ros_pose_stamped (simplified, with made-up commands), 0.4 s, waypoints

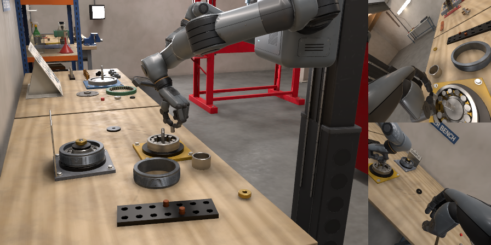R 357 -468 267, 0 -1 -100, 95 33 0, 17, tips 17 30 124, 25 63 125, 6 63 125, -13 40 67. L 422 -39 95, -1 1 -100, 68 -73 -1, 1, tips 17 -31 108, 25 -55 109, 6 -44 69, -13 -41 61. Camera 574 1158 492, -15 -94 -30, -99 15 0
right_pose: {position: {x: 0.3568, y: -0.4680, z: 0.2667}, orientation: {x: 0.581, y: 0.814, z: -0.003, w: 0.003}}
right_gripper: {position: 0.0166}
right_thumb: {thumb_x: 0.0168, thumb_y: 0.0299, thumb_z: 0.1236}
right_index: {index_x: 0.0250, index_y: 0.0635, index_z: 0.1248}
right_middle: {middle_x: 0.0056, middle_y: 0.0626, middle_z: 0.1250}
right_ring: {ring_x: -0.0131, ring_y: 0.0404, ring_z: 0.0668}
left_pose: {position: {x: 0.4219, y: -0.0389, z: 0.0950}, orientation: {x: -0.930, y: -0.367, z: 0.004, w: 0.005}}
left_gripper: {position: 0.0014}
left_thumb: {thumb_x: 0.0172, thumb_y: -0.0314, thumb_z: 0.1078}
left_index: {index_x: 0.0246, index_y: -0.0550, index_z: 0.1093}
left_middle: {middle_x: 0.0056, middle_y: -0.0436, middle_z: 0.0694}
left_ring: {ring_x: -0.0133, ring_y: -0.0407, ring_z: 0.0615}

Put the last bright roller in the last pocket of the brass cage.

right_pose: {position: {x: 0.3566, y: -0.4671, z: 0.2667}, orientation: {x: 0.581, y: 0.814, z: -0.002, w: 0.003}}
right_thumb: {thumb_x: 0.0175, thumb_y: 0.0302, thumb_z: 0.1236}
right_index: {index_x: 0.0247, index_y: 0.0631, index_z: 0.1248}
right_ring: {ring_x: -0.0133, ring_y: 0.0404, ring_z: 0.0669}
left_pose: {position: {x: 0.4218, y: -0.0532, z: 0.0765}, orientation: {x: -0.937, y: -0.351, z: 0.002, w: -0.001}}
left_gripper: {position: 0.0000}
left_thumb: {thumb_x: 0.0172, thumb_y: -0.0354, thumb_z: 0.1068}
left_index: {index_x: 0.0246, index_y: -0.0510, index_z: 0.1073}
left_middle: {middle_x: 0.0056, middle_y: -0.0436, middle_z: 0.0671}
left_ring: {ring_x: -0.0133, ring_y: -0.0417, ring_z: 0.0605}
